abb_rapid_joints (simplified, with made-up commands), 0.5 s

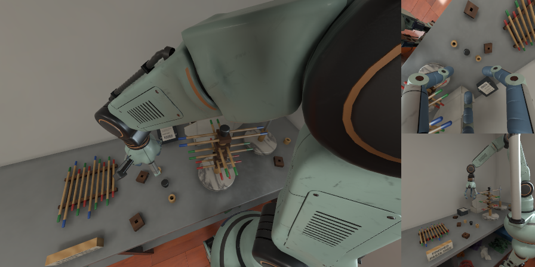R joints -40 4 118 -9 48 31, 334 245 313, 14 2 -99, 96 24 14, 62, tips 0 -39 147, 33 19 147, -34 20 146. Torso joints 319. Base. Head -22 50. Camera 39 181 766, 59 -24 -77, -38 -93 0
MoveAbsJ [-39.6,4.3,118.2,-9.3,47.7,31.3], v10, fine, tool0;
g_MoveTo 61.9;
Set_thumb [0.0,-39.1,146.6];
Set_index [33.5,19.2,146.6];
Set_middle [-33.7,19.7,146.3];
Set_torso [319.2];
Set_base [0.0,0.0,0.0];
Set_head [-22.1,50.3];

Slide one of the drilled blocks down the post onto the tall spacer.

MoveAbsJ [-50.7,16.7,120.8,-14.0,35.0,46.9], v300, fine, tool0;
g_MoveTo 61.5;
Set_thumb [0.0,-38.4,146.8];
Set_index [33.7,19.4,146.6];
Set_middle [-33.8,19.8,146.2];
Set_base [-0.1,0.1,0.0];
